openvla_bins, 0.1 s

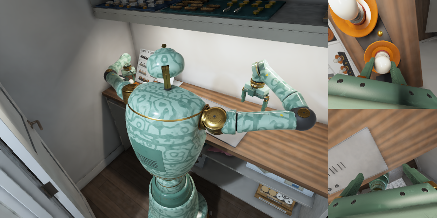R 474 -23 1042, 10 78 61, 56 47 -69, 110. L -278 -230 1656, 11 78 62, -93 30 -21, 43. Base. Camera 1772, -10 -77 -63

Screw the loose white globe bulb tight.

128 128 128 128 128 128 255 128 128 128 133 159 153 86 128 128 128
